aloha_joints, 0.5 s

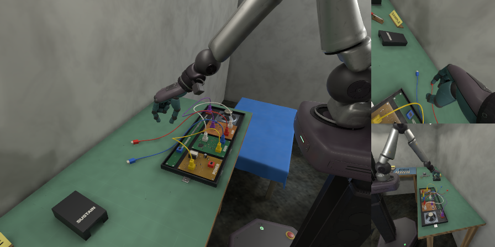R joints 5 32 7 113 -31 -6 16, 573 44 179, 9 -5 -100, 96 26 7, 16, tips 15 25 125, 15 69 125, 6 43 74, -10 41 66, -21 39 59. Torso joints 799. Base. Camera 362 635 557, 19 -82 -53, -97 -25 4
[0.081, 0.556, 0.126, 1.965, -0.534, -0.101, 0.271, 0.17, 0.015, 0.025, 0.125, 0.015, 0.069, 0.125, 0.006, 0.043, 0.074, -0.010, 0.041, 0.066, -0.021, 0.039, 0.059, 0.799, 0.000, 0.000, 0.000]

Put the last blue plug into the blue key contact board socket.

[0.750, 1.022, 0.961, 1.767, -1.143, 0.155, -0.122, 0.16, 0.015, 0.025, 0.125, 0.015, 0.069, 0.125, 0.006, 0.044, 0.075, -0.010, 0.041, 0.065, -0.021, 0.039, 0.059, 0.799, 0.000, 0.000, 0.000]
